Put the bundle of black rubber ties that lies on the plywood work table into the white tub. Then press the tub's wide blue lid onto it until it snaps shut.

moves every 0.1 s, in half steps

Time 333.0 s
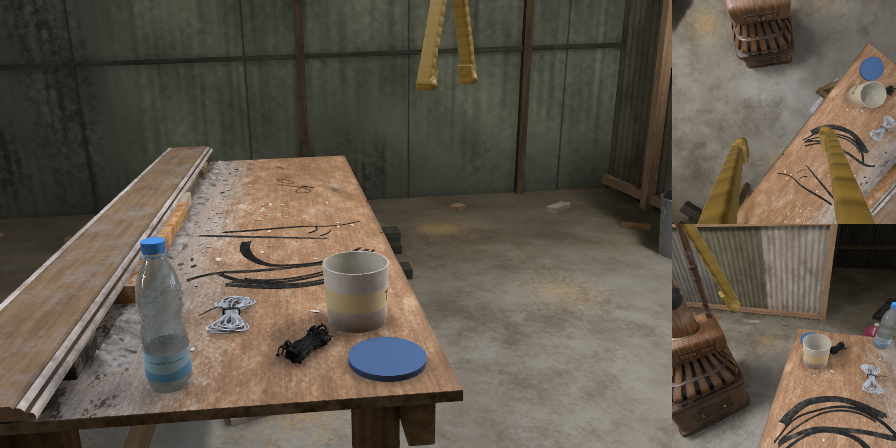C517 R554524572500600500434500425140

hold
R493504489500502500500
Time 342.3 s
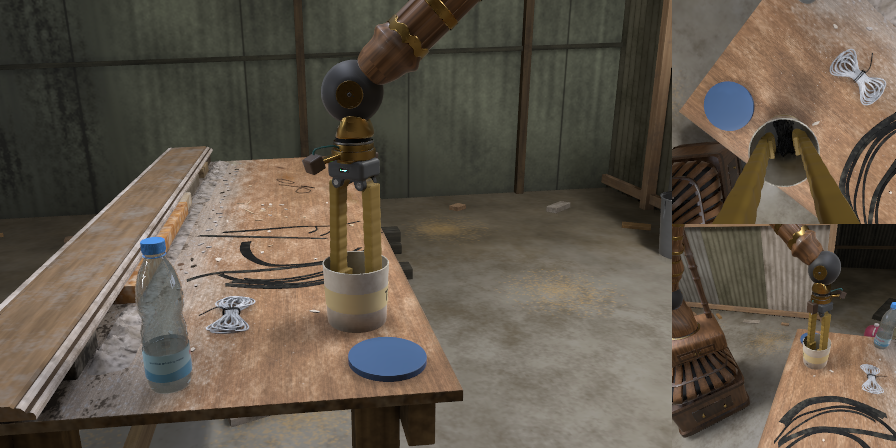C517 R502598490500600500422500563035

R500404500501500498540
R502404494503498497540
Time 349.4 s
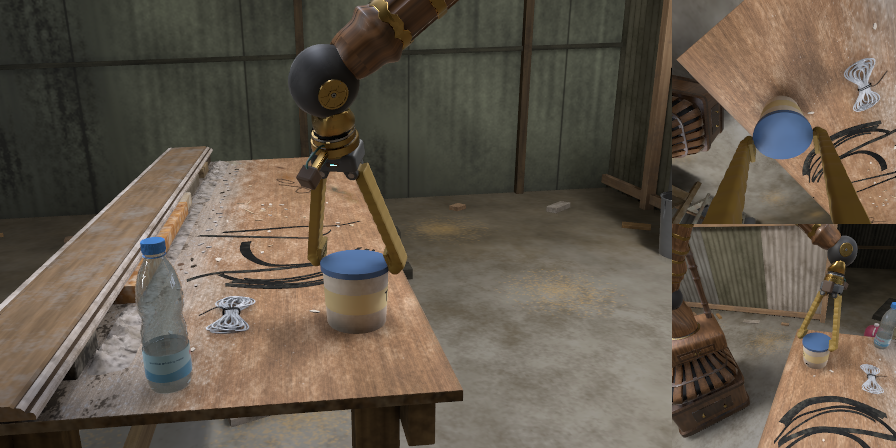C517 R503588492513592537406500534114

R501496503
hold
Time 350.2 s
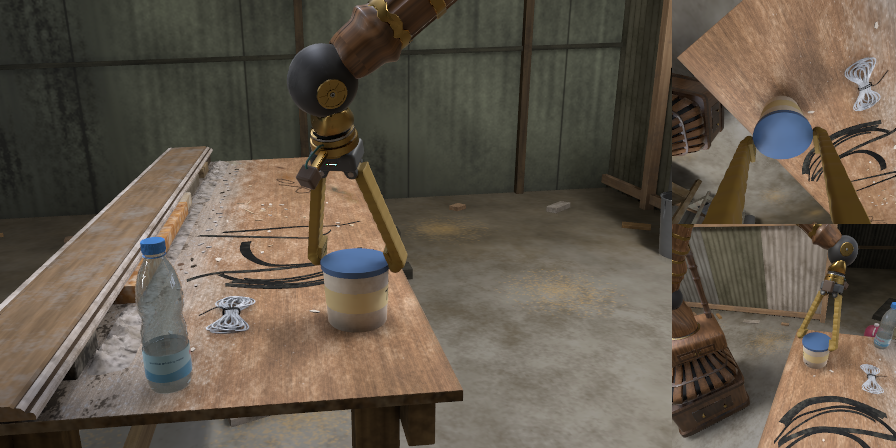C517 R503588492514592537406500534114

hold
hold
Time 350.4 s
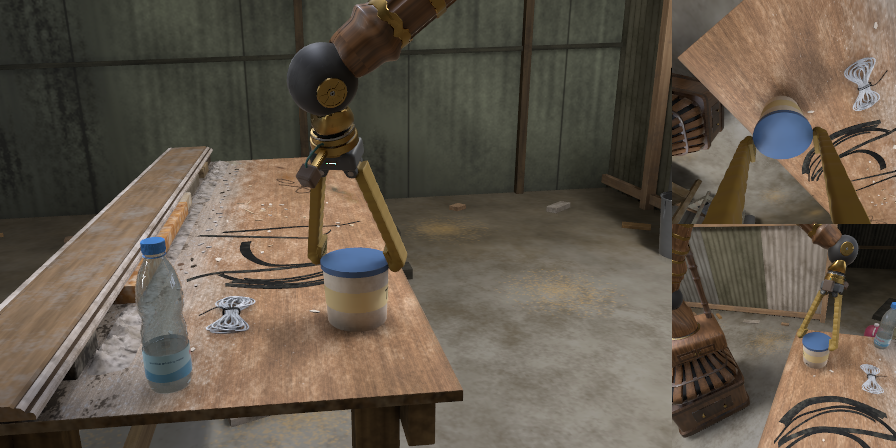C517 R503587492514592537406500534114

hold
R500494500
R500488500
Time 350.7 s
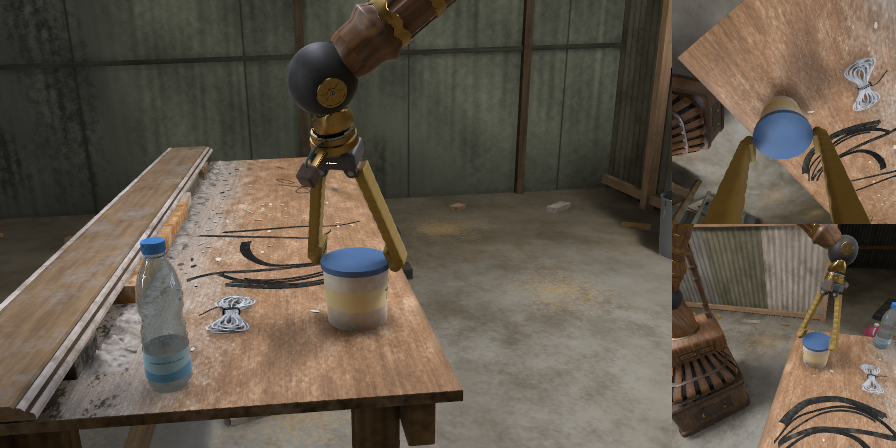C517 R503587492514592537406500534114

R500490500
R502496501
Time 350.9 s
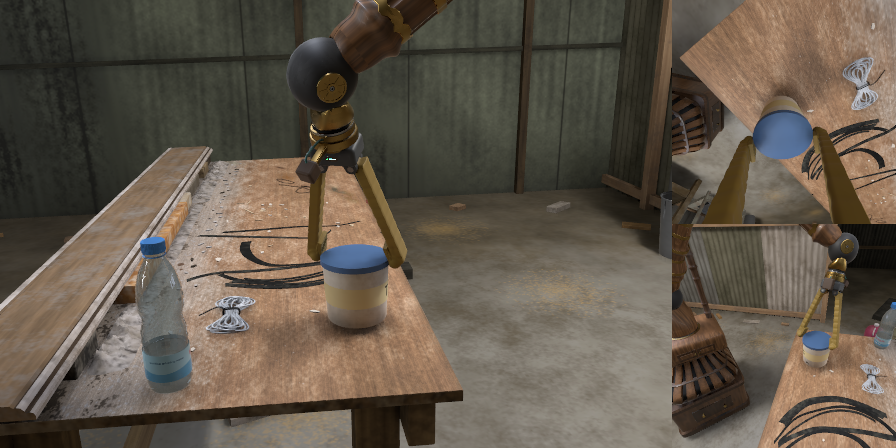C517 R503586492514592537406500534114

hold
hold
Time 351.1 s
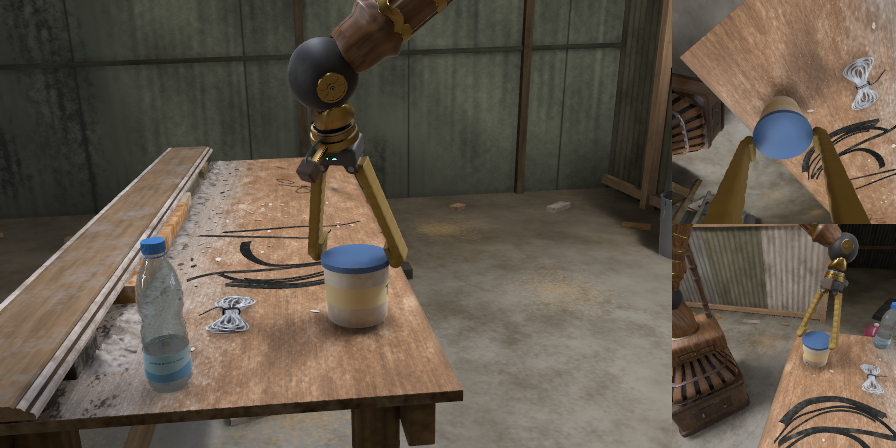C517 R503586492514592537406500534114

R500506500
R500512500500500500520
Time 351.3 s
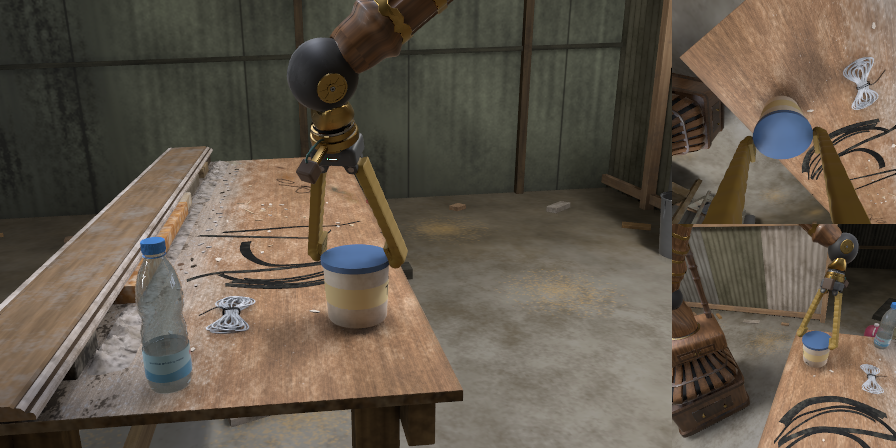C517 R503586492514592537406500534114

R500510500
hold
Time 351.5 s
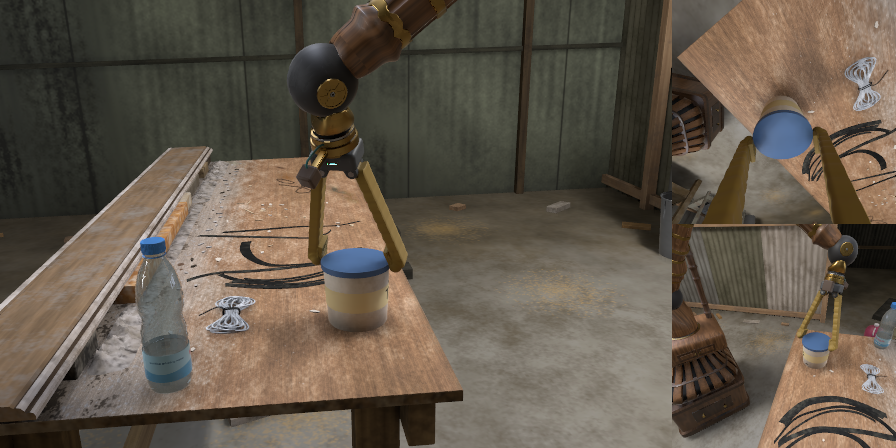C517 R503588492514592537406500534114

hold
hold
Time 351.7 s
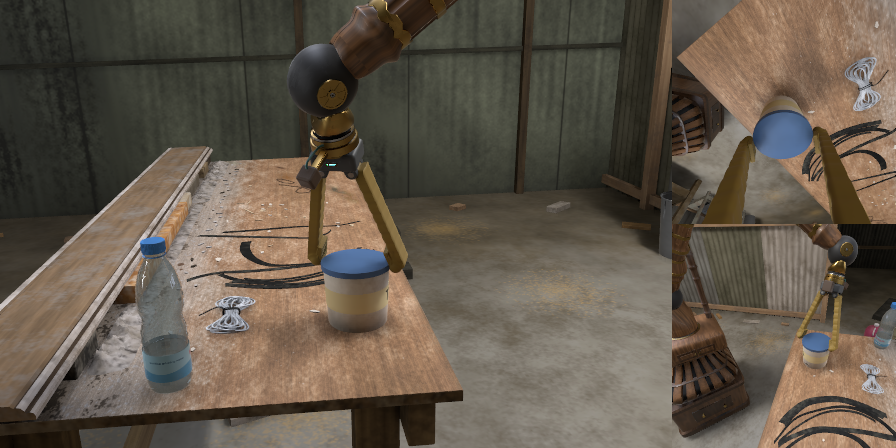C517 R503588492514592537406500534118

hold
hold
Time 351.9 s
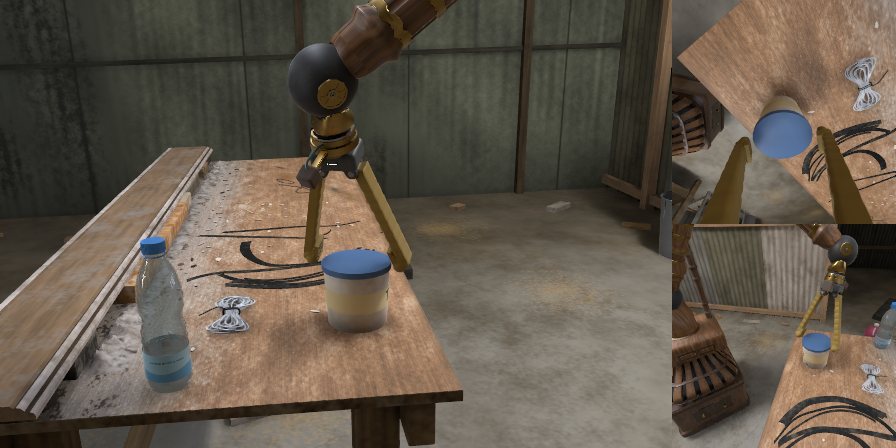C517 R503588492514592537406500534133

hold
R500496500500500500506
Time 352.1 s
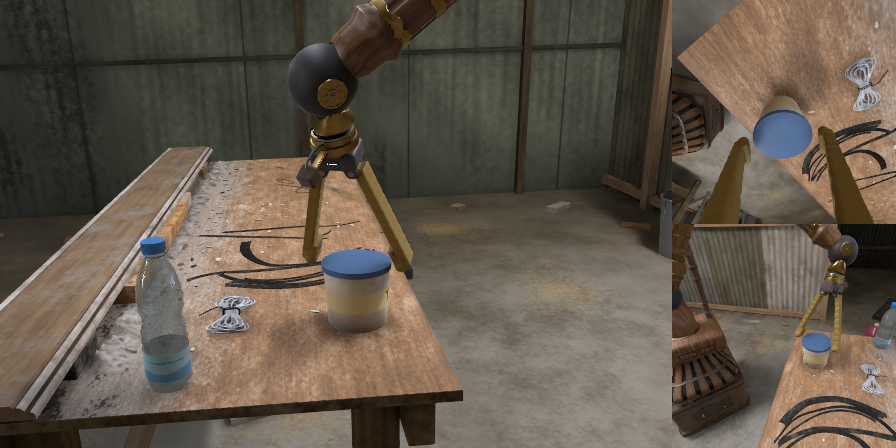C517 R503588492514592537406500534134

R501484498
R499466497
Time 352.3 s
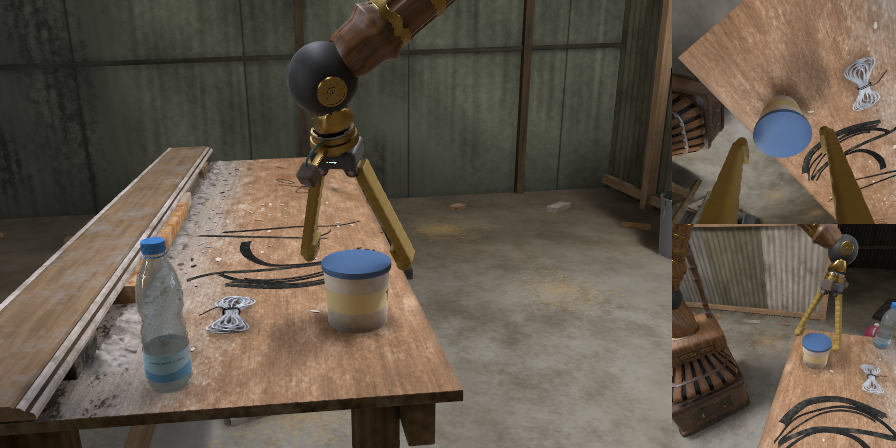C517 R503586492514592537406500534140

R497446491
R494432481
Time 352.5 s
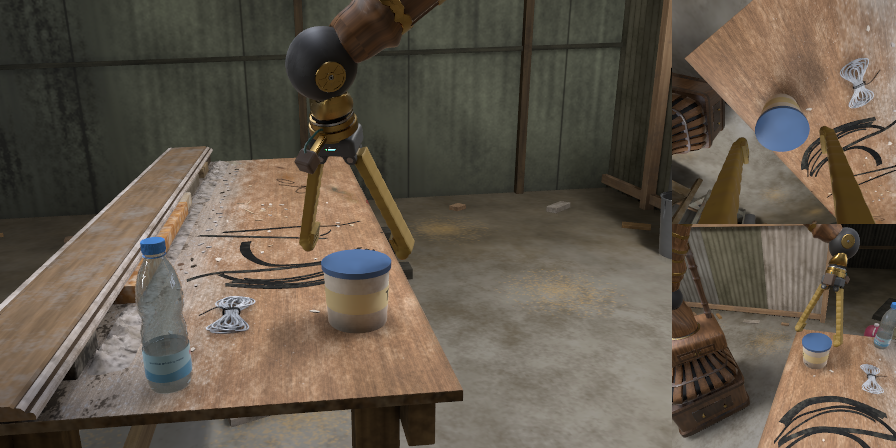C517 R503582492514592537406500534140

R491428476
R491432476
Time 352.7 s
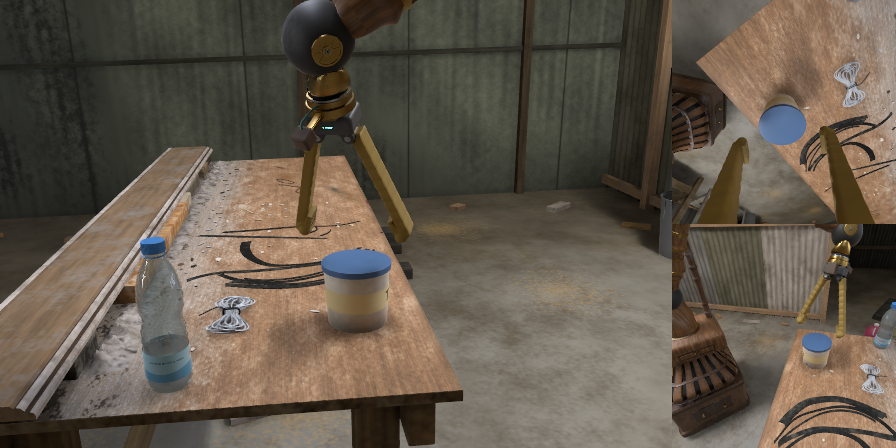C517 R502574489513592537406500534140

R492450480
R494466485
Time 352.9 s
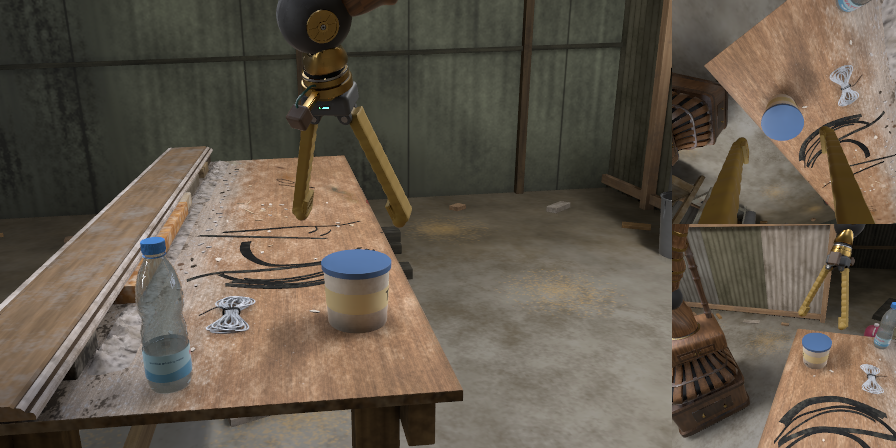C517 R501566486513592537406500534140

R498482493
hold
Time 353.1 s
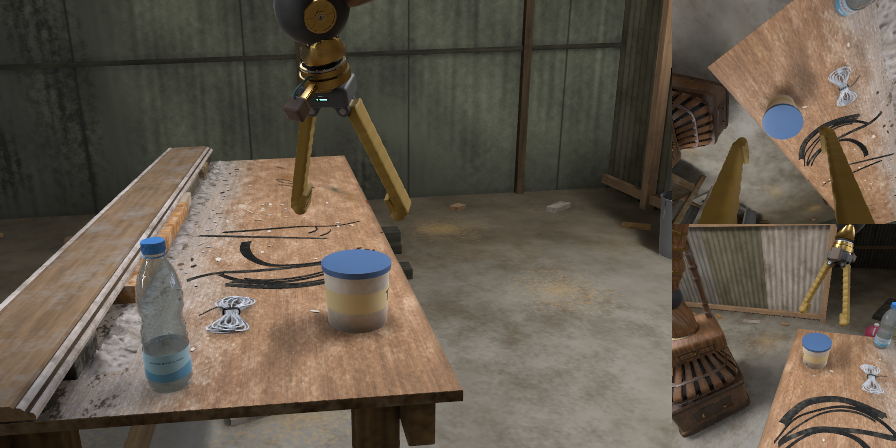C517 R501564485514592537406500534140

R500500500
hold
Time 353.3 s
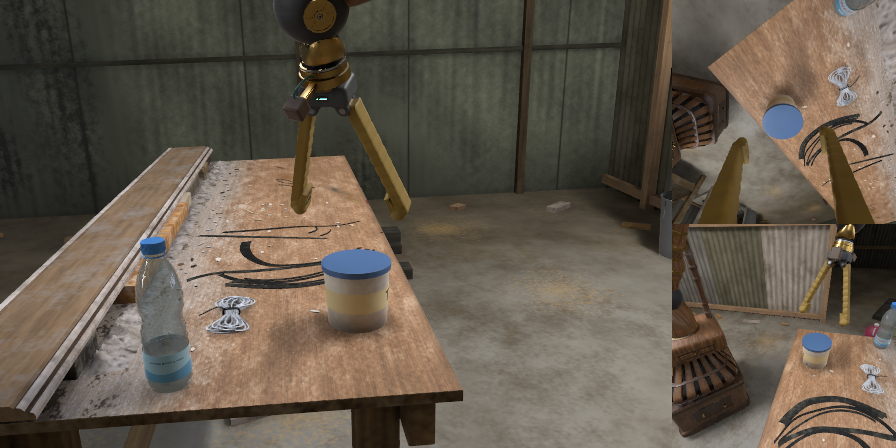C517 R500564485514592537406500534140

hold
hold
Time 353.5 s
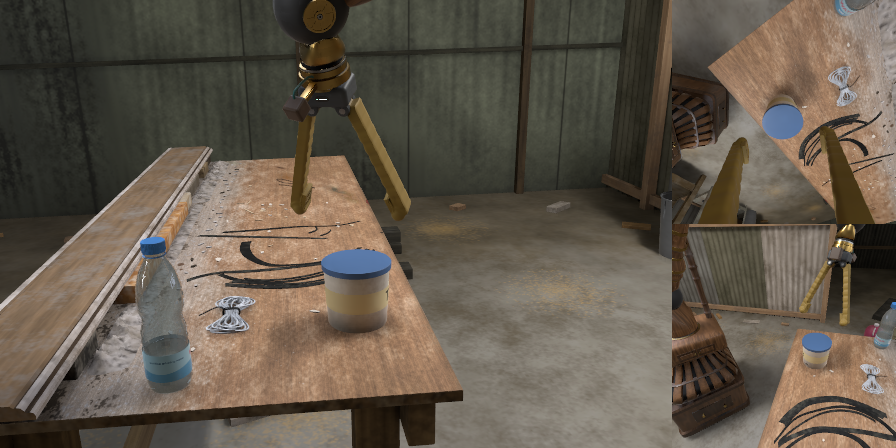C517 R500564485514592537406500534140

hold
hold
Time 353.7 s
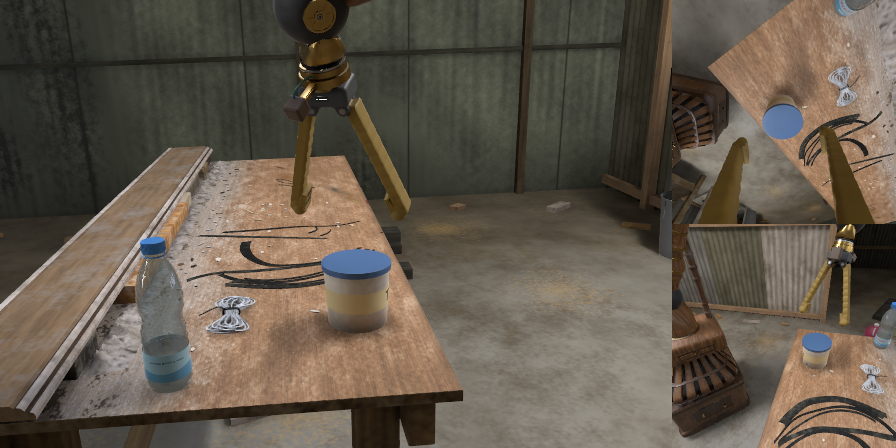C517 R500564485514592537406500534140

hold
hold
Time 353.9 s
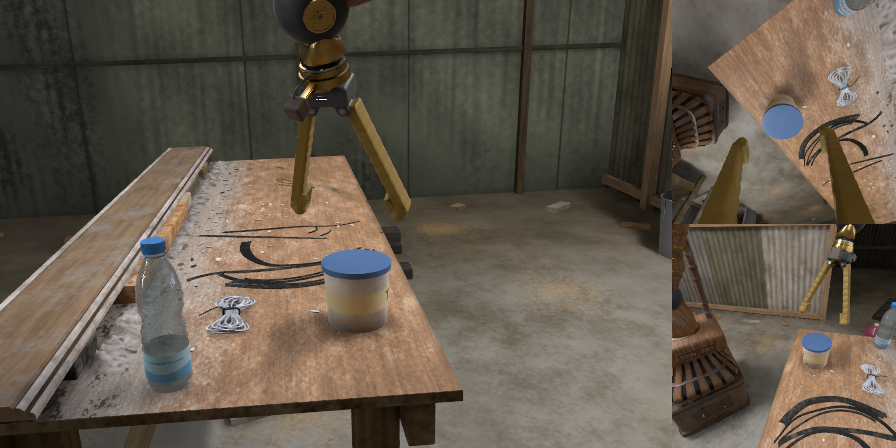C517 R500564485514592537406500534140

done
